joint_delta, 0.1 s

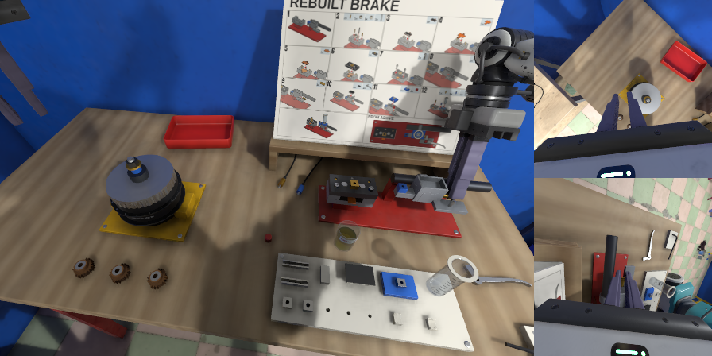R joints 98 41 -113 53 -66 106 -72, 470 -382 87, -47 7 -88, -87 13 47, 9. L joints 123 58 -95 103 -83 108 -92, 456 342 287, 19 18 -97, 71 -71 1, 20. Torso joints 335. Base. Head 0 48. Camera 149 0 482, 67 0 -74, 0 -100 0

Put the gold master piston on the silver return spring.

R500497502504502499507491 B500500500 E500500
